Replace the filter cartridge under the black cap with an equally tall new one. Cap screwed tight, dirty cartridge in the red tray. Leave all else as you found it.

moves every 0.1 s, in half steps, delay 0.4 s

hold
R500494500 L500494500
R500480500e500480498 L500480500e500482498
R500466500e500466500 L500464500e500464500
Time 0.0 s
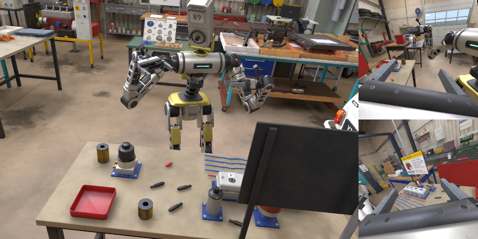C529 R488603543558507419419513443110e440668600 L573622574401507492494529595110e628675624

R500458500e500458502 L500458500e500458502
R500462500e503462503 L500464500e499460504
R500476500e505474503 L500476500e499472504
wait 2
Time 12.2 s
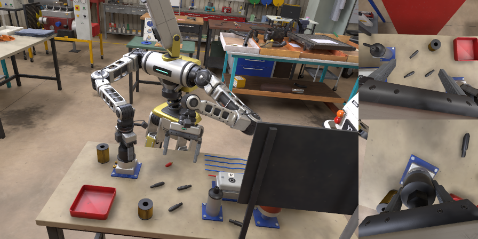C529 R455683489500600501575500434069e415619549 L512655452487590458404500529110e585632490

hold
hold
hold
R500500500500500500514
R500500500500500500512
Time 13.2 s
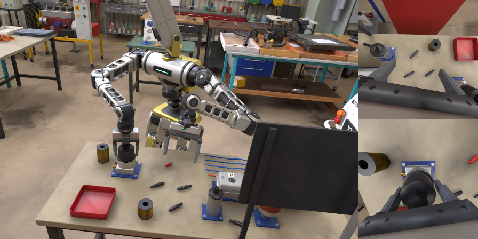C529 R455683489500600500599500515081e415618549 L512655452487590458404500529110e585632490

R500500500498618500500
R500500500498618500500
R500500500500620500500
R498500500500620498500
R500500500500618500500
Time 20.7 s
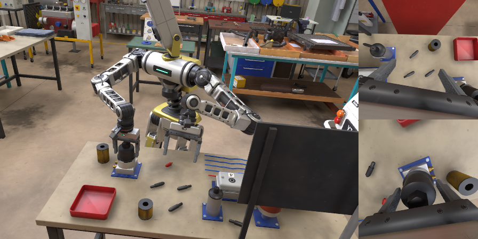C529 R455682489500600500405500530088e415626550 L512655452487590458404500529110e585632490

R500500500500612500460
R500500500500570500460
R500500500500524500460
R500500500500504500490
R500500500500492500490
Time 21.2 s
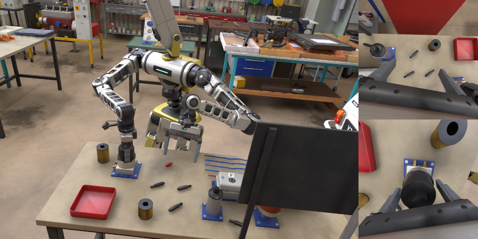C529 R455682489500600500485500599088e417629550 L512655452487590458404500529110e585632490

R500500500500450500490
R500500500500404500500
R500500500500384500500
R500500500500382500500
R500500498500382500500
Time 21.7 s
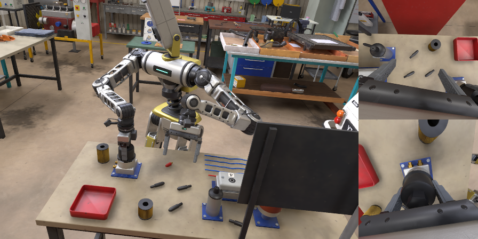C529 R455682489500600500499500600069e417630550 L512655452487590458404500529110e585632490

R500500498500380500500
R500500498500380500500
R500500498500382500500
R500500498500382500500
R501500498500380500500
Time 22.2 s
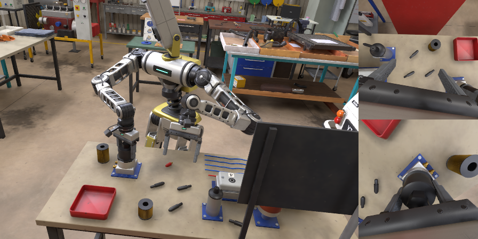C529 R455682489500600500412500547069e416626550 L512655452487590458404500529110e585632490

R501500498500380500500
R502500500500382500500
R502500500500382500500
R502500500500380500500
R502500500500380500500
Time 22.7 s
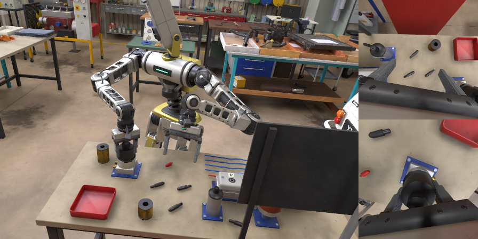C529 R455682489500600500427500432069e415622549 L512655452487590458404500529110e585632490

R502500500500380500500
R502500500500380500500
R502500500500382500500
R502500500500382500500
R502500500500380500500
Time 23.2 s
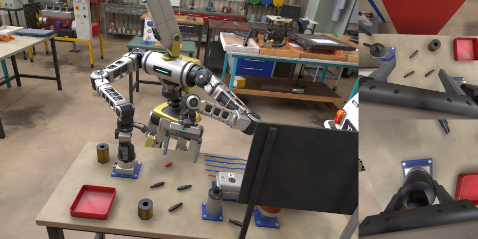C529 R455682489500600500518500402069e415620549 L512655452487590458404500529110e585632490

R500500500500380500500
R500500500500390500500
R500500500500430500500
hold
hold
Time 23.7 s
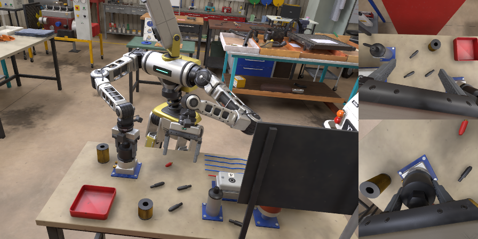C529 R455682489500600500596500473069e415618549 L512655452487590458404500529110e585632490

hold
R500500500500500500514
R500500500500500500512
hold
hold
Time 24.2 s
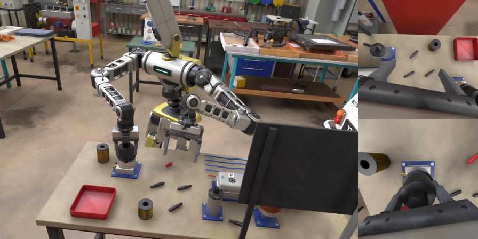C529 R455682489500600500599500515069e415618549 L512655452487590458404500529110e585632490

R500500500500526500507
R500500500500570500500e499508502
R500500500500602500500
R500502500500612500500
R500500500500614502500
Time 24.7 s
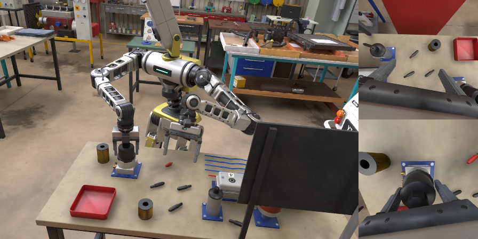C529 R455682489500600500599500513081e415618549 L512655452487590458404500529110e585632490

R500500500500614500500
R500500500500614500500
R500500500500614500500
R500500500500614500500
R500500500500614500500e499514504
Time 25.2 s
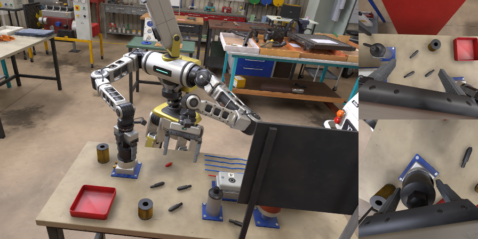C529 R455682489500600500567500426088e415619549 L512655452487590458404500529110e585632490

R500500500500614500500
R500500500500614500500
R500500500498614500500
R500500500500614502500
R500500500500612500500
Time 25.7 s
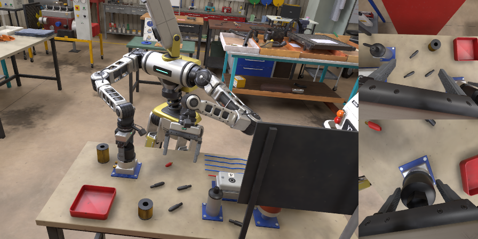C529 R455682489500600500467500406088e415621549 L512655452487590458404500529110e585632490

R500500500500612500500
R498500500500614500500
R500500500500614500500
R502500500500614500500
R500500500500614500500
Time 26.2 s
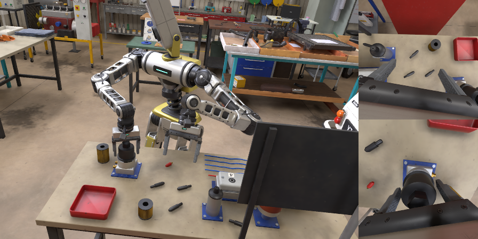C529 R455682489500600500400500493088e415624550 L512655452487590458404500529110e585632490

R500500500500588500460
R500502500500542500460
R500502500500510500460
R500500500500500500490
R500500500500474500490
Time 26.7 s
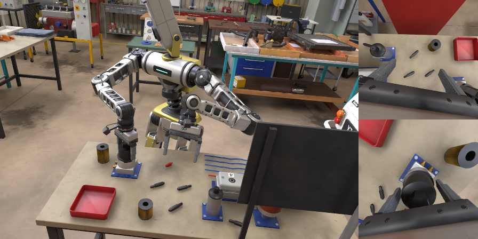C529 R455682489500600500441500580088e416626550 L512655452487590458404500529110e585632490

R500500500500428500490
R500500500500398500500
R500500500500388500500
R500500500500386500500
R500500500500386500500
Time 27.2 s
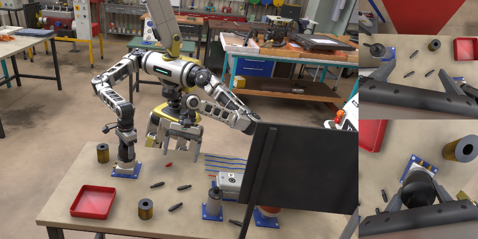C529 R455682489500600500426500567069e416626550 L512655452487590458404500529110e585632490

R500500500500386500500e500498500
R500500500500386500500
R500500500500386500500
R500500500500386500500
R500500500500386500500
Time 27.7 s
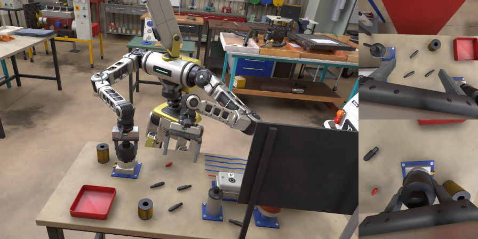C529 R455682489500600500402500478069e415623549 L512655452487590458404500529110e585632490

R500500500500386500500
R500500500500386500500
R500500500500386500500
R500500500500386500500
R500500500500386500500
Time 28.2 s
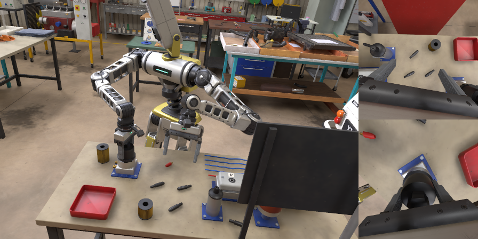C529 R455682489500600500472500404069e415621549 L512655452487590458404500529110e585632490

R500498500500388500500
R500496500500388500500
R500494500500386500500
R500490500500386500500
R500492500500412500500
